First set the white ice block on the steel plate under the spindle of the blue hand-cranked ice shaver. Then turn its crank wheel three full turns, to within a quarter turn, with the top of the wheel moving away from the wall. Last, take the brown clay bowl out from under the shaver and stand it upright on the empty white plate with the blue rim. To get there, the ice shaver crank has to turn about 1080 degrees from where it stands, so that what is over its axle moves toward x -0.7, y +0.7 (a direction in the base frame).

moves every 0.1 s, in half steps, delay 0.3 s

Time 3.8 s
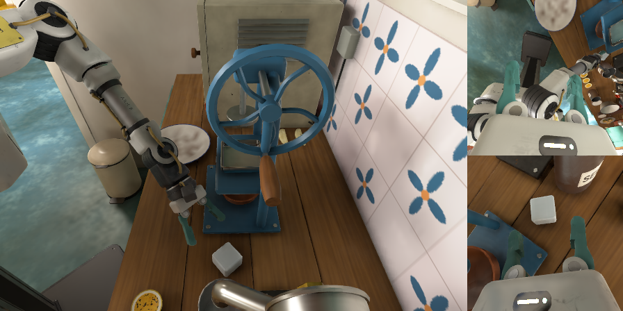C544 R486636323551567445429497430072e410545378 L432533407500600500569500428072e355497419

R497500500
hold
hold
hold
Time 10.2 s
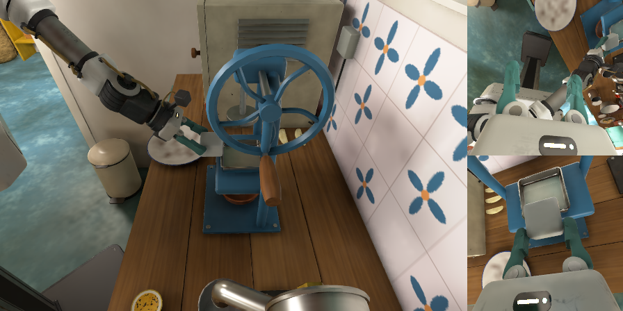C544 R485602363576565501501500400052e387518377 L432533407500600500569500428072e355497419

R524522498
R508524500
R501518499
R497510500
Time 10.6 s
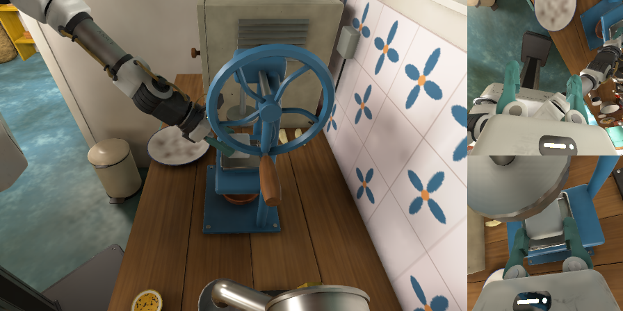C544 R499603363576565501501500400052e401519376 L432533407500600500569500428072e355497419

R496504499500500500512
R496502499
hold
hold
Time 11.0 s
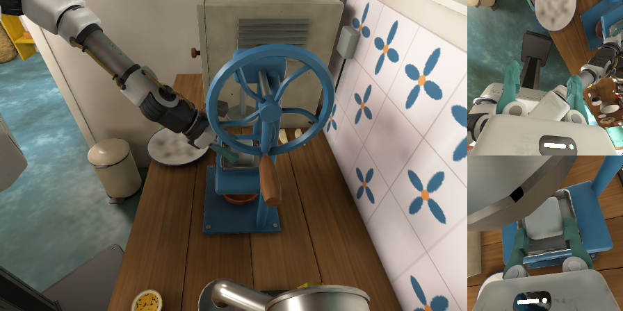C544 R501608363576564501501500400052e403524377 L432533407500600500569500428072e355497419

hold
hold
R499498499
hold
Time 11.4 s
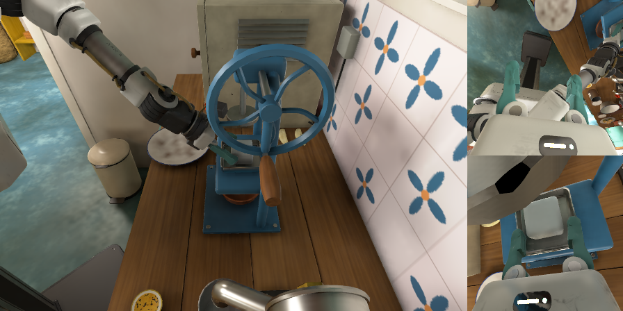C544 R501608363576565501501500400064e403524377 L432533407500600500569500428072e355497419

hold
R487494499499500499500
R474486498496498499500
R453474495490494496500
R442466489486490495509e427498508
R447466475480486492500e427510508
